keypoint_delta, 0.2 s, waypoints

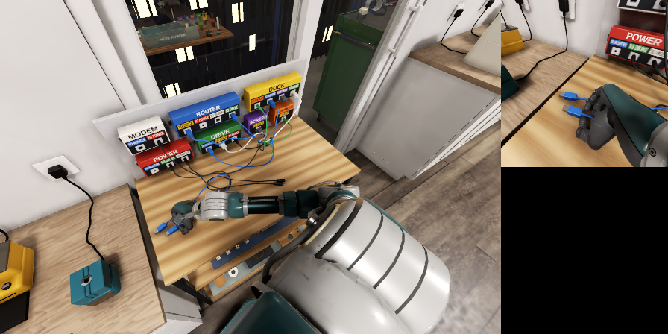R -244 672 269, -38 86 -34, -65 1 76, 5, tips 18 32 106, 18 62 108, 6 44 74, -10 40 66, -21 39 60. Base. Head -46 52. Camera 671, 0 79 62, 100 0 0

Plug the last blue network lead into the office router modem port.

R500503500503501497497501504t500500500i500500500m500500501r500499500l500500500 B500500500
